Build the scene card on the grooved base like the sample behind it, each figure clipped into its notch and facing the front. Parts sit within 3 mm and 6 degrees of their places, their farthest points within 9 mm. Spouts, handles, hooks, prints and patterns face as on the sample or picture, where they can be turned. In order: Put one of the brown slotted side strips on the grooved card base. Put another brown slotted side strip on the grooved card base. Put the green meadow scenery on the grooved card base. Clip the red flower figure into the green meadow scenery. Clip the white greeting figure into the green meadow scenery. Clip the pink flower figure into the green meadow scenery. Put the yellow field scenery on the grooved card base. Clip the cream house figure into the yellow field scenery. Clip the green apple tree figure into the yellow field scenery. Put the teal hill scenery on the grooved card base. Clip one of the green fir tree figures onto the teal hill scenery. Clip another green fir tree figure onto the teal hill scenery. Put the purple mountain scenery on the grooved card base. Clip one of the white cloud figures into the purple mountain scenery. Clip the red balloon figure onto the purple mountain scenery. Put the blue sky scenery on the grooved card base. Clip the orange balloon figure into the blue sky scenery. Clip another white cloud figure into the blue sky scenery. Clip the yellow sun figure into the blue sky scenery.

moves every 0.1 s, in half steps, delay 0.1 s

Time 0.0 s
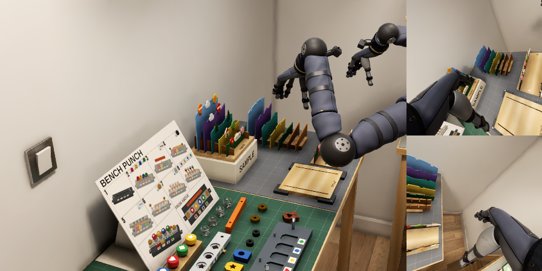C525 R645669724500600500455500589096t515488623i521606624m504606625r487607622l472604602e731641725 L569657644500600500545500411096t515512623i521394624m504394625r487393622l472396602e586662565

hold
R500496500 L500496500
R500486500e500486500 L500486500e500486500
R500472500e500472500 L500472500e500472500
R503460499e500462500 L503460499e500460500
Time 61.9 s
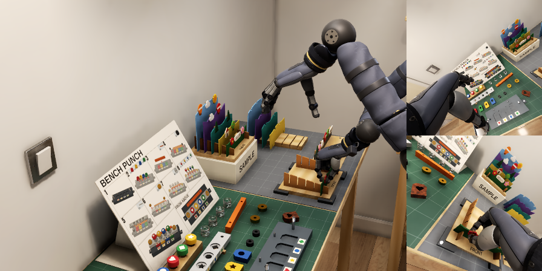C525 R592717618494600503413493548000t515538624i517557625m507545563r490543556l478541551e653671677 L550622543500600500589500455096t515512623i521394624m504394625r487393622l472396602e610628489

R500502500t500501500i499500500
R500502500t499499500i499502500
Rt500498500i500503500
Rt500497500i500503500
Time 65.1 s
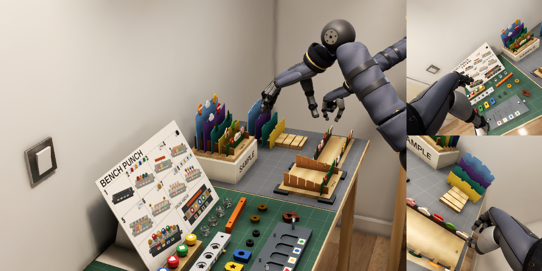C525 R620708719500600500410500544009t515530624i515565626m506544574r490540566l479539560e713631736 L550622543500600500589500455096t515512623i521394624m504394625r487393622l472396602e610628489

hold
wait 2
R497514501
R496528501
R496538501
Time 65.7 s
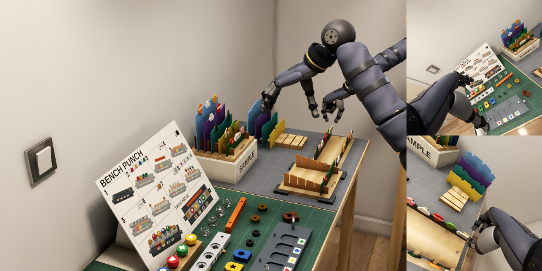C525 R619710720500600500410500544009t515530624i515565626m506544574r490540566l479539560e713632736 L550622543500600500589500455096t515512623i521394624m504394625r487393622l472396602e610628489

R497542501t500503500i501495500e486514497
R497536501t500504500i501494500
R500526500i501494500
R502514501t499503500i500494500
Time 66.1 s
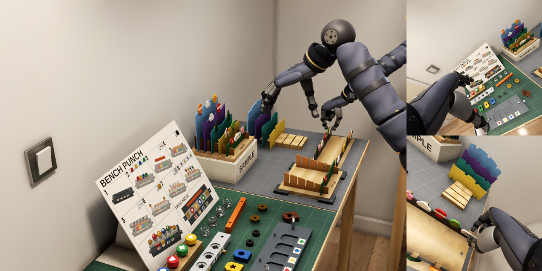C525 R618718720500600500410500544004t515533624i516560626m506544574r490540566l479539560e710635736 L550622543500600500589500455096t515512623i521394624m504394625r487393622l472396602e610628489

Rt499503500i500494500
R500500500t500503500i500499499
Rt500504500i500500499
R501498498t501503499i501493498
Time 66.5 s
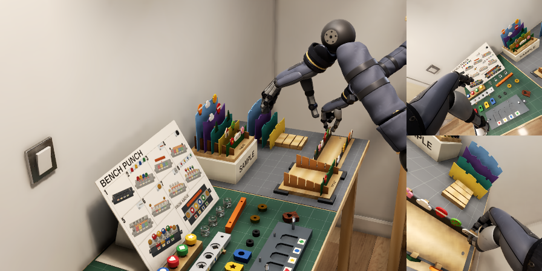C525 R618719720500600500410500544000t515535624i516557626m506544574r490540566l479539560e710636735 L550622543500600500589500455096t515512623i521394624m504394625r487393622l472396602e610628489

R501482498t501506498i502488497m500500497r500500498l500501498
R498466493t501509496i503484495r500500497l501500497
R493456466t501510497m500500497l501501497
R485454438500502500500t501512496i501488496m500500497r500500497l501501497
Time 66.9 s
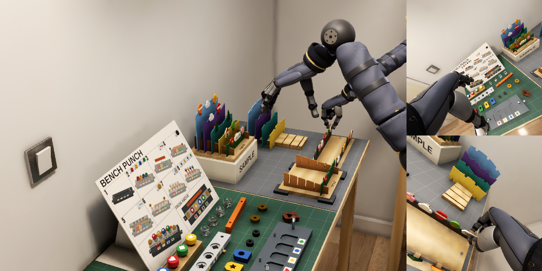C525 R618714718500600500410500544000t515535624i517554626m506544572r490540564l479539557e710635736 L550622543500600500589500455096t515512623i521394624m504394625r487393622l472396602e610628489

R478460415i501489496m500500497r500500497
R474470402502502501500m500500497r500500497l500500498
R475480399e438542483
R476484397499500502500t502511497m500500497r500500497l500500498e430544476
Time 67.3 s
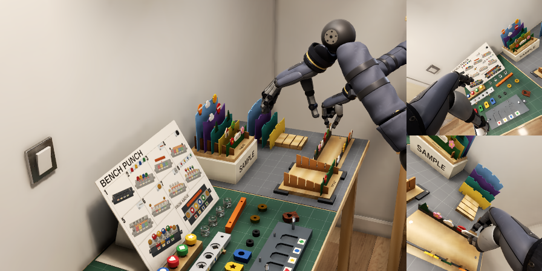C525 R613706699499600501411499545000t514535624i516554626m506544568r491540560l479540554e703640734 L550622543500600500589500455096t515512623i521394624m504394625r487393622l472396602e610628489

R474486394499500502500e427550467
R474490394502502501500m500500497r499501498l500501498e421554459
R474494394e418554449
R474498396t502512496m500501498r500501499l500501499e421550442
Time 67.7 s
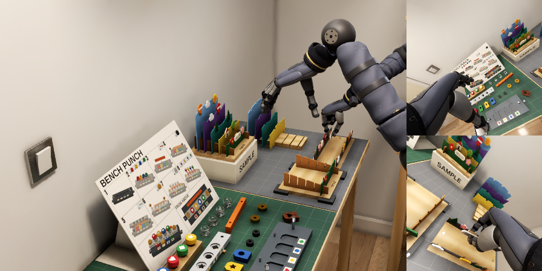C525 R608703676498600501411498546000t514535624i516554626m506544565r490541558l479541552e687651727 L550622543500600500589500455096t515512623i521394624m504394625r487393622l472396602e610628489

R474500396499500502500e423546434
R476502397501502503500m500501498r500501499l500501499e426542426
R476504397e430538419
R476508397e436534415
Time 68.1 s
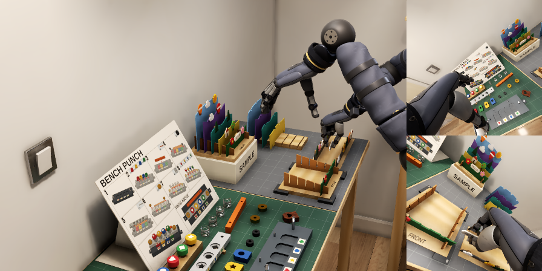C525 R602704653497600502412496547000t514535624i516554626m506545563r490542557l478542551e669661712 L550622543500600500589500455096t515512623i521394624m504394625r487393622l472396602e610628489

R476516401499500502500r499502499e446528416
R479522411e459522423
R486522440
R494522468500500500500
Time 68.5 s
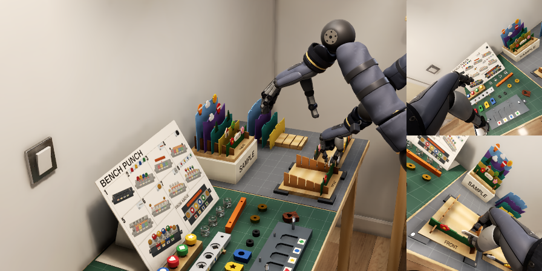C525 R597707632496600502412496547000t514535624i516554626m506546562r490543556l478542551e657668694 L550622543500600500589500455096t515512623i521394624m504394625r487393622l472396602e610628489

R496516486
hold
R501502498
hold
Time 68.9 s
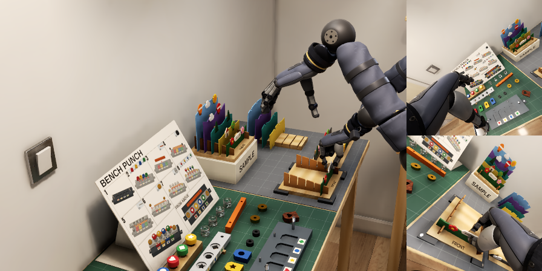C525 R597710629496600502412496547000t514535624i516554626m506546562r489543556l478542551e656669689 L550622543500600500589500455096t515512623i521394624m504394625r487393622l472396602e610628489

R500500500
hold
hold
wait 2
Rt503511496i502489496
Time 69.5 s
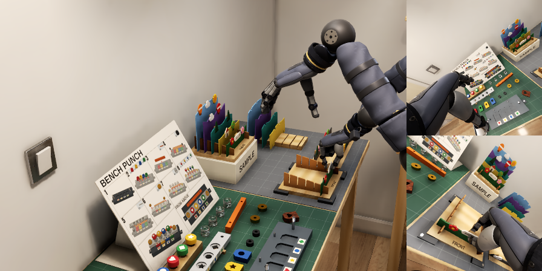C525 R597710629496600502412496547000t514535624i516554626m506546562r489543556l478542551e656669689 L550622543500600500589500455096t515512623i521394624m504394625r487393622l472396602e610628489

hold
hold
R499504502499506497500
R499506502497512497500
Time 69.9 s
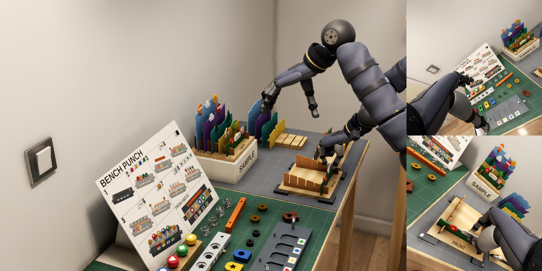C525 R597710629497600502412496547000t515535624i516554626m506546562r489543556l478542551e656669689 L550622543500600500589500455096t515512623i521394624m504394625r487393622l472396602e610628489

R499508502498510499500
R499508502
R499508502
R499508502
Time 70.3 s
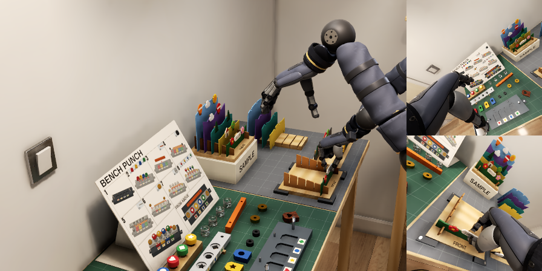C525 R596712629498600501415497552000t515535624i516554626m506546562r489543556l478542551e657670688 L550622543500600500589500455096t515512623i521394624m504394625r487393622l472396602e610628489

R500512500
R500514500
R500510500
R500506500
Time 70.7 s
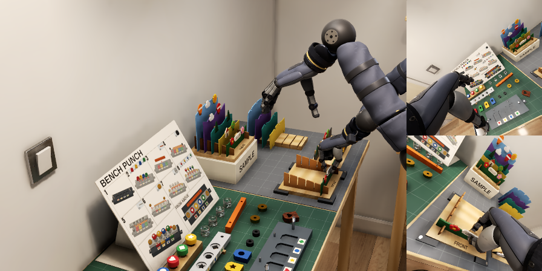C525 R596714629497600501415497552000t515535624i516554626m506546562r489543556l478542551e657671687 L550622543500600500589500455096t515512623i521394624m504394625r487393622l472396602e610628489

hold
hold
R502510501t503514496i502487495
R502518501t503516495i502486494
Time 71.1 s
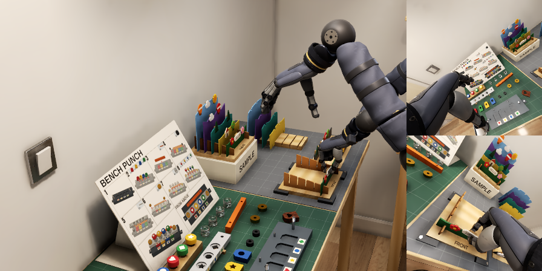C525 R596714629498600501415497552000t515535624i516554626m506546562r489543556l478542551e657671687 L550622543500600500589500455096t515512623i521394624m504394625r487393622l472396602e610628489

R499520502i502485494
R501522503
R501520503
hold
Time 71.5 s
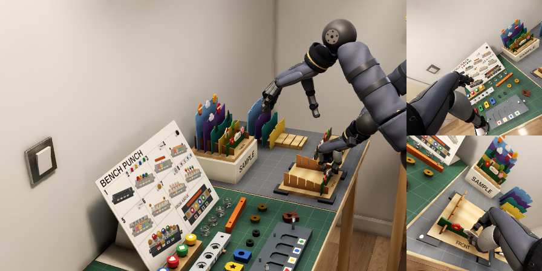C525 R596716629497600501415497552000t515536624i516554626m506546562r489543556l478542551e658672687 L550622543500600500589500455096t515512623i521394624m504394625r487393622l472396602e610628489

hold
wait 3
R501506503
R501498503
R501500504e496494505
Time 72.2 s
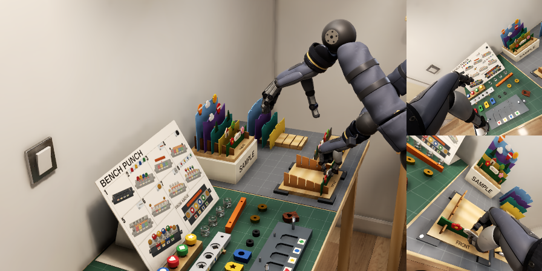C525 R596716629497600501415497552000t515536624i516554626m506546562r489543556l478542551e658672687 L550622543500600500589500455096t515512623i521394624m504394625r487393622l472396602e610628489

R503500505
R503502505
R501506504
R501510503
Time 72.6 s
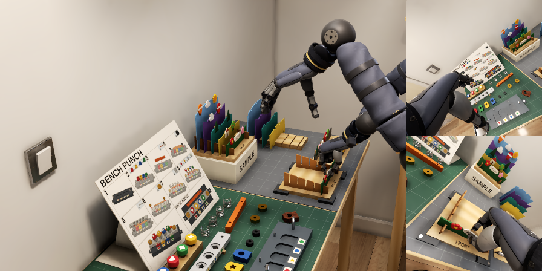C525 R596716630497600501415497552000t516535624i516554626m506545562r489543556l478542551e658671688 L550622543500600500589500455096t515512623i521394624m504394625r487393622l472396602e610628489

R501512503
R501516503
R499518502
R501518503
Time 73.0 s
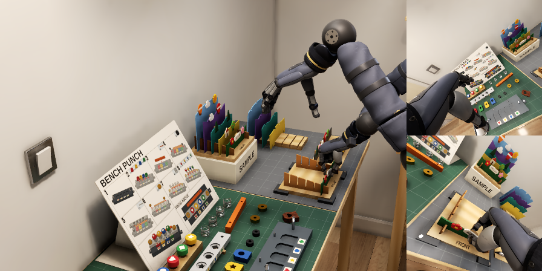C525 R596717629497600501415497552000t515536624i516554626m506545562r489543556l478542551e658671688 L550622543500600500589500455096t515512623i521394624m504394625r487393622l472396602e610628489

R501518503
hold
hold
hold
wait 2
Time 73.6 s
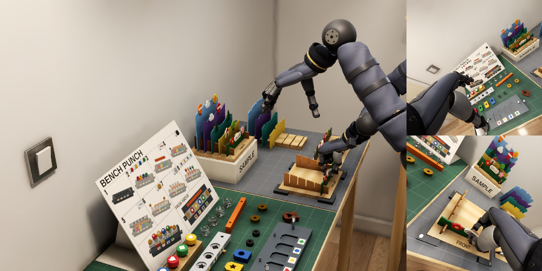C525 R596717629497600501415497552000t515536624i516554626m506545562r489543556l478542551e658671687 L550622543500600500589500455096t515512623i521394624m504394625r487393622l472396602e610628489

hold
R499506502
R500500500t502512496i502489496
R498500499t501504499i501496499
Rt500499500i500501500
Rt500498500i500502500
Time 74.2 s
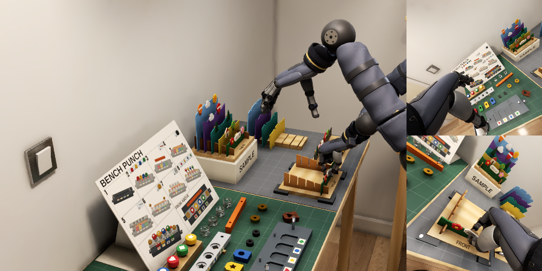C525 R596717629498600501415497552000t515535624i516555626m506545562r489543556l478542551e658671687 L550622543500600500589500455096t515512623i521394624m504394625r487393622l472396602e610628489

Rt500497500i499503500
Rt500496500i499504500
R500500500
Rt501500500i499505500m500499505r500498504l500498504
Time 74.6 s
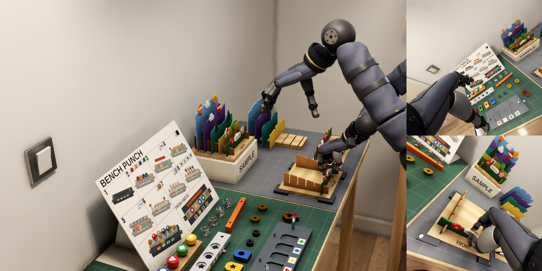C525 R596717629498600501415497552004t515532624i516557626m506545562r489543556l478542551e658671687 L550622543500600500589500455096t515512623i521394624m504394625r487393622l472396602e610628489

Rt500501500m500498507r500499503l500499503
Rm500497506r500498506l501498505
Rm500500505r500499504l500500503
Rm500500505r500500504l500500503
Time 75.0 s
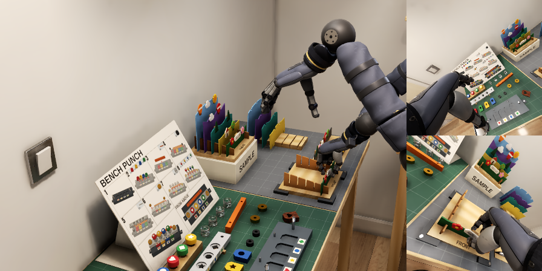C525 R596717629498600501415497552007t515531624i515563626m506543569r490541560l478540555e658671687 L550622543500600500589500455096t515512623i521394624m504394625r487393622l472396602e610628489

Rm500501504r500500502
R502494501r500500502l501500502
R503488499r500500502
Rm500500501r500500502
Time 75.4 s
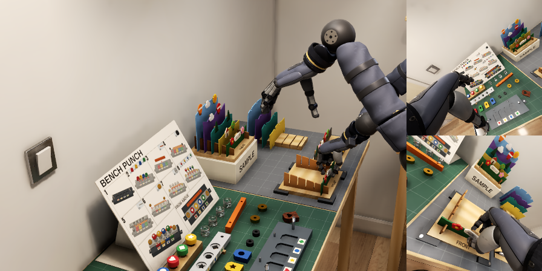C525 R596716629498600501415497552007t515531624i515563626m506544574r490541564l478540558e658671687 L550622543500600500589500455096t515512623i521394624m504394625r487393622l472396602e610628489

Rr500499501l500499501
Rt500503501i501494500
Rt500504501l501499501
Rt500505500i501493500
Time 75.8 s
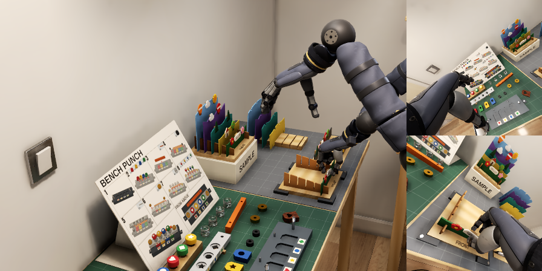C525 R596715629498600501415497552006t515531624i515561626m506543574r490540566l478539559e658671687 L550622543500600500589500455096t515512623i521394624m504394625r487393622l472396602e610628489

Rt500507500i501493500
Rt500503499
Rt501507498i501492497m500500499l500500499
R502500501t501513495i502487494m500500497r500500497l500500497
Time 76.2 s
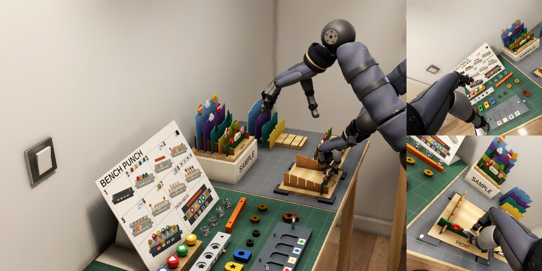C525 R596715629498600501415497552000t515535625i516556627m506543574r490540566l479539560e657671687 L550622543500600500589500455096t515512623i521394624m504394625r487393622l472396602e610628489

Rt502518493i503484492l501500497
Rt502517494i503484493m500500497r500500497
Rm500500497r500500497l501501497
Rt502515495m500500497
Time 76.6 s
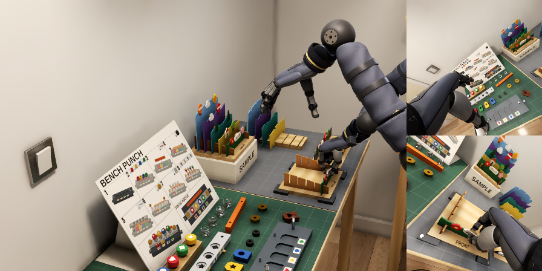C525 R597715629498600501415497552000t515537624i517555625m507544571r490540563l479539557e658671687 L550622543500600500589500455096t515512623i521394624m504394625r487393622l472396602e610628489

R500498500m500500497r500500497l500500498
Rm500500497r500501497l500500498
R499498497
Rm500500497r500501498l500501498
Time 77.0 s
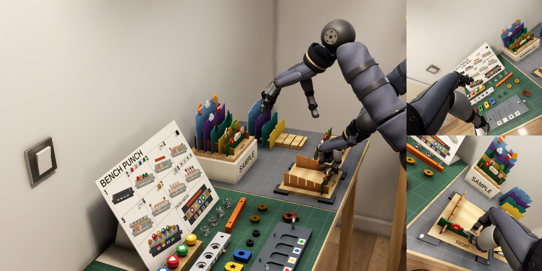C525 R597715629498600501415497552000t515536624i516555625m507544567r490540559l479540554e658671687 L550622543500600500589500455096t515512623i521394624m504394625r487393622l472396602e610628489

R499502497
R499506497
R500508500m500501498r500501499l500501499
R500508500
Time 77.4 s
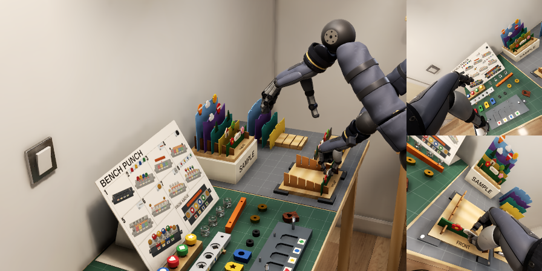C525 R596716629498600501415497552000t515536624i516555625m507544565r490541557l478541552e657671686 L550622543500600500589500455096t515512623i521394624m504394625r487393622l472396602e610628489

R502512501
R502514501r500501499
R501514503
hold
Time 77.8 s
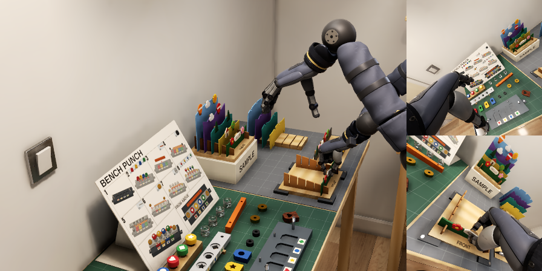C525 R596716629497600501415497552000t514537624i516555625m507545563r490542556l478541551e658671687 L550622543500600500589500455096t515512623i521394624m504394625r487393622l472396602e610628489

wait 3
R502514501
hold
hold
R501506503
R503500503
R503500505
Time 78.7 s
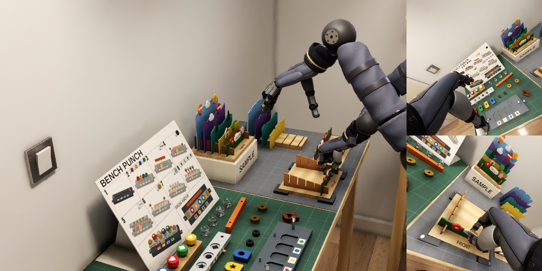C525 R596716629497600501415497552000t515536624i516555625m507545563r490542556l478541551e658672687 L550622543500600500589500455096t515512623i521394624m504394625r487393622l472396602e610628489

hold
R503504503
R503506503
R501510503
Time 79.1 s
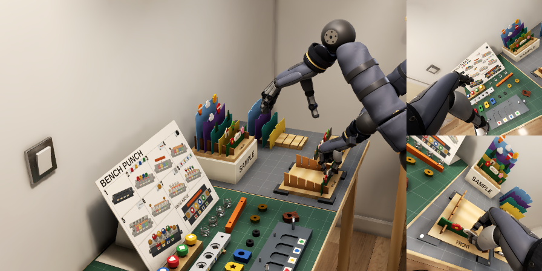C525 R597716629497600501415497552000t515536624i516555625m507545563r490542556l478541551e658672687 L550622543500600500589500455096t515512623i521394624m504394625r487393622l472396602e610628489

R501514503e497498501
R502516501
R501518503
R501518503
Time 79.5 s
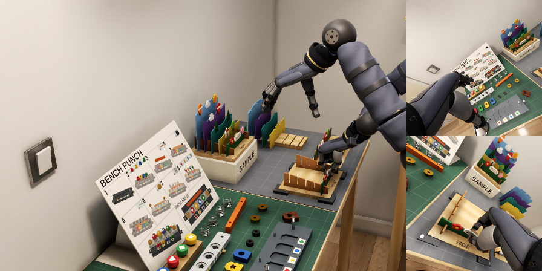C525 R596716629497600501415497552000t515536624i516555625m507545563r490542556l478541551e657671687 L550622543500600500589500455096t515512623i521394624m504394625r487393622l472396602e610628489

hold
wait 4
Rt503516494r499501500
hold
R502516501
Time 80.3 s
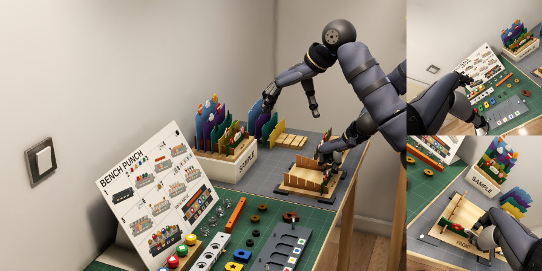C525 R596717629497600501415497552000t515536624i516555625m507545563r490543556l478541551e658671687 L550622543500600500589500455096t515512623i521394624m504394625r487393622l472396602e610628489

hold
hold
R502506501
R502498501
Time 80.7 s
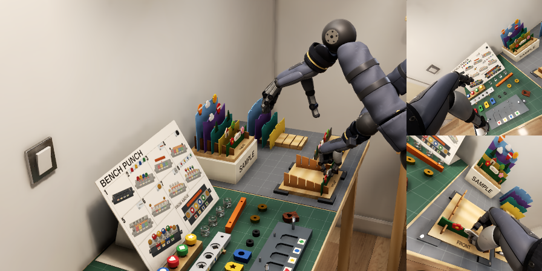C525 R596717629497600501415497552000t515536624i516555625m507545563r489543556l478541551e658671687 L550622543500600500589500455096t515512623i521394624m504394625r487393622l472396602e610628489

R499498497
hold
R501502498
R501506498
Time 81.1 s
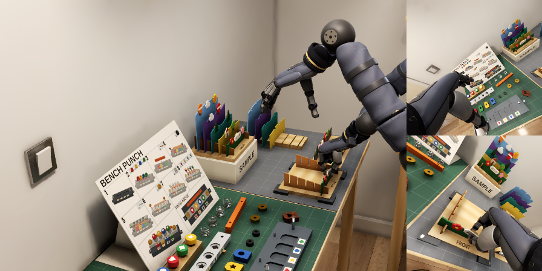C525 R596716629498600501415497552000t515536624i516555625m507545563r489543556l478541551e657671687 L550622543500600500589500455096t515512623i521394624m504394625r487393622l472396602e610628489

R500510500
R500512500
R502516501
R502518501
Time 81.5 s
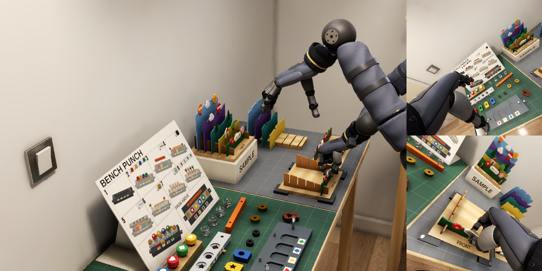C525 R596717629497600501415497552000t514536624i516555625m507545563r489543556l478541551e657671687 L550622543500600500589500455096t515512623i521394624m504394625r487393622l472396602e610628489

R501518503
R501518503
hold
hold
Rt505516495
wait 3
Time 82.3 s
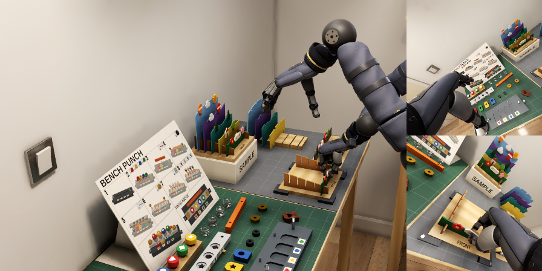C525 R596717629497600501415497552000t515536624i516555625m507545563r489543556l478541551e658672687 L550622543500600500589500455096t515512623i521394624m504394625r487393622l472396602e610628489

hold
hold
R500508500
R500500500t503512496i502489496
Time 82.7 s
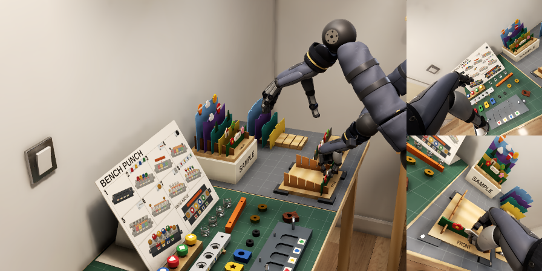C525 R596717629497600501415497552000t515536624i516555625m507545563r489543556l478541551e658672687 L550622543500600500589500455096t515512623i521394624m504394625r487393622l472396602e610628489

R498500499t501504499i501496499
Rt500499500i500501500
Rt500498500i499502500
Rt500497500i499503500
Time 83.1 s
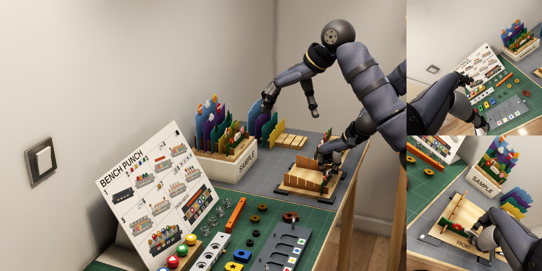C525 R596717629498600501415497552001t515535624i517556626m507545563r489543556l478541551e657672686 L550622543500600500589500455096t515512623i521394624m504394625r487393622l472396602e610628489

Rt500497500i499504500
hold
Ri499504500m500498503r500498503l500500503
Ri500503500m500497505r500499503l500499503
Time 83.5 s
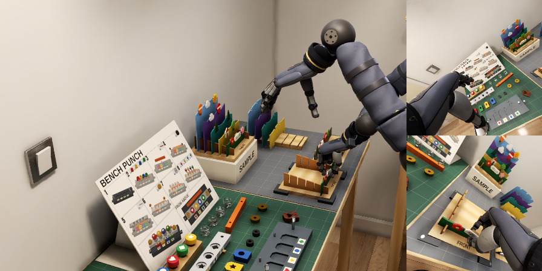C525 R596717629498600501415497552006t515531624i516560625m507545563r489543556l478541551e658672686 L550622543500600500589500455096t515512623i521394624m504394625r487393622l472396602e610628489

Ri500502500m500499507r500498506l501498506
Rr500500504l501499503
Rm500500503r500500504l500500503
R502496501m500500502l500500502
